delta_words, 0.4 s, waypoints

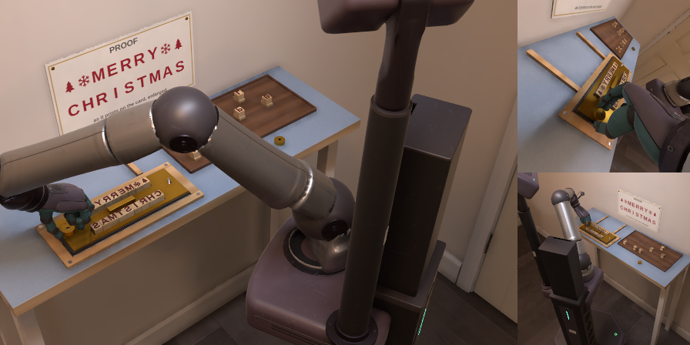R -352 977 940, 0 100 0, 70 0 71, 29, tips 15 25 125, 24 68 126, 6 69 126, -10 41 64, -22 40 56. Base. Camera 1013, 1 66 75, 100 -2 0

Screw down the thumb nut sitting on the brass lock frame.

R left 1 up 6 away 1 ccw 25 close 1t500499500i500501500m500500500r500500501l500500502 B500500500
